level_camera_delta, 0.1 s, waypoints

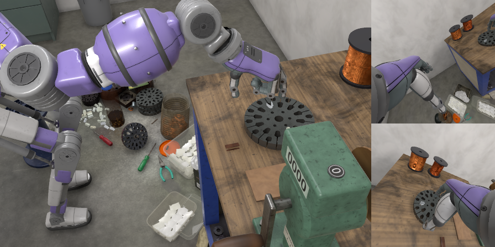R 107 512 579, 4 99 11, 99 -3 -14, 52, tips 15 2 124, 15 95 125, 6 43 74, -10 40 66. L -128 347 916, 0 100 0, -98 0 -18, 96, tips 15 12 123, 21 -106 124, 4 -106 125, -13 -107 122. Camera 589, -6 71 70, 100 8 0

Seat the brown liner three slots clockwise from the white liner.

R494497493503510497491t500507492i500492495m500500500r500500499 L500500500
